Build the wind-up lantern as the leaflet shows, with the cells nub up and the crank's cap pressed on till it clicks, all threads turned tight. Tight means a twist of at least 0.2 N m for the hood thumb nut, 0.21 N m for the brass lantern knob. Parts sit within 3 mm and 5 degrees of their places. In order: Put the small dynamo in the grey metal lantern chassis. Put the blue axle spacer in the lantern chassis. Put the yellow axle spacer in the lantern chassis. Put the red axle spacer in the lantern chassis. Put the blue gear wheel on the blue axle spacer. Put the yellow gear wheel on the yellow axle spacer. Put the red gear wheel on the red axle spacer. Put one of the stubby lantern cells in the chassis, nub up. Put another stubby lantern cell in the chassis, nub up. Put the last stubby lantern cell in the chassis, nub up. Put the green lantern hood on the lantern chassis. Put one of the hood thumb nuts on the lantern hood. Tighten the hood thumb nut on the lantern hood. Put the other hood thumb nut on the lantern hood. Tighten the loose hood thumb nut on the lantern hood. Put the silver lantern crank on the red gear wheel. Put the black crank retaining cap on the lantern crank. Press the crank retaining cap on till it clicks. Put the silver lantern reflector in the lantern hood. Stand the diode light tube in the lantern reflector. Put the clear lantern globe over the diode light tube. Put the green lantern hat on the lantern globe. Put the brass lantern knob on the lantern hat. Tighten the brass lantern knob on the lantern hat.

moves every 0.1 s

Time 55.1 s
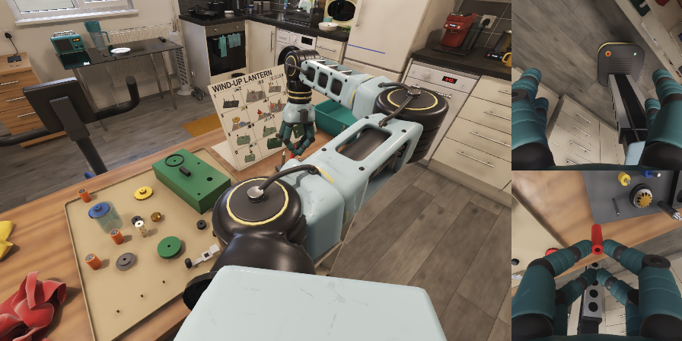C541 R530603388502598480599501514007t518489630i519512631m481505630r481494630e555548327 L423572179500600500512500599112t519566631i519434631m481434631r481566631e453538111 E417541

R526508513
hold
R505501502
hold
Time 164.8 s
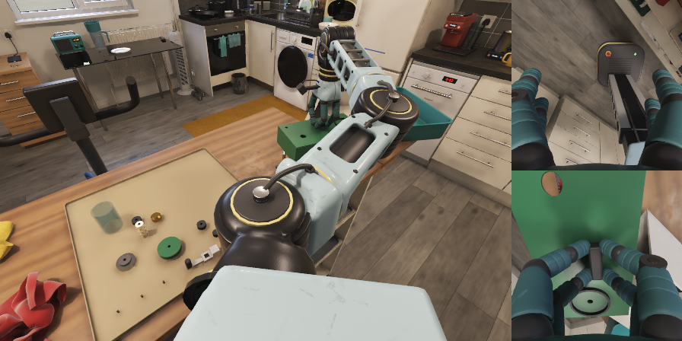C541 R550594409500600500472500596007t518486630i519510631m481512630r481489630e549552334 L423572178500600500512500599112t519566631i519434631m481434631r481566631e453538111 E417541

hold
R499499499
R499500499
R499502499
R499504498
R500505498
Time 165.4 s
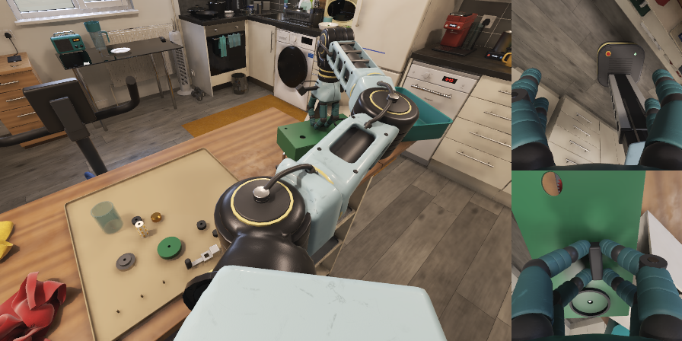C541 R549595409501600500472500596007t518486630i519510631m481512630r481489630e550552334 L423572178500600500512500599112t519566631i519434631m481434631r481566631e453538111 E417541

R500506498
R500499499500500500500
hold
hold
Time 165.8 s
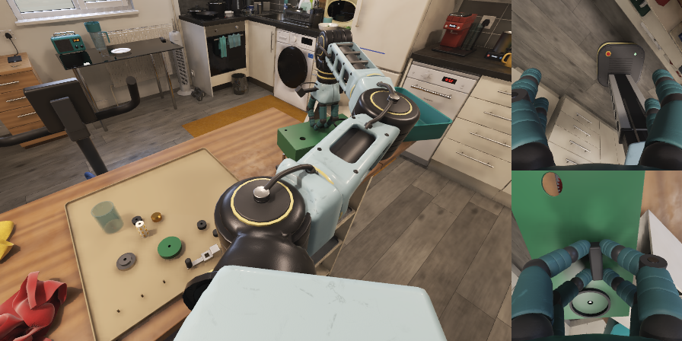C541 R549595410502600500472500596007t518487630i519510631m481512630r481489630e550552334 L423572179500600500512500599112t519566631i519434631m481434631r481566631e453538111 E417541

Rt501522489i499466476m499463474r499534477
hold
hold
R501497499500500502500
R500495499
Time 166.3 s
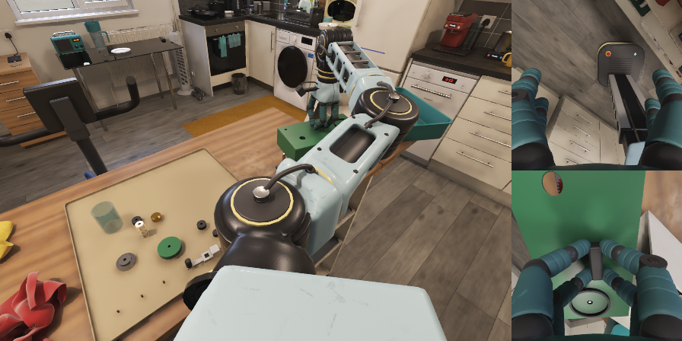C541 R549595409501600500472500596007t519487630i519510631m481512630r481489630e550552334 L423572179500600500512500599112t519566631i519434631m481434631r481566631e453538111 E417541

hold
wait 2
R500498498
hold
hold
